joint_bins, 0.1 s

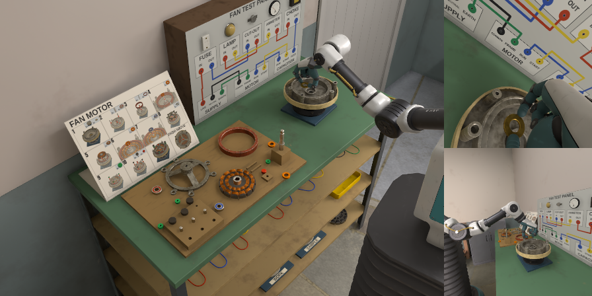R joints 46 24 71 16 -80 4, 628 -437 132, 0 0 -100, 98 -21 0, 16, tips 18 25 108, 19 66 108, 6 45 63, -10 43 55, -22 42 51. Torso joints 345. Base. Camera -1 855 1098, 47 -58 -67, -80 -60 -4

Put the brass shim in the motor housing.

127 130 123 126 132 132 1 128 128 128 128 128 128 128 128 128 128 128 128 128 128 128 128 128 128 128
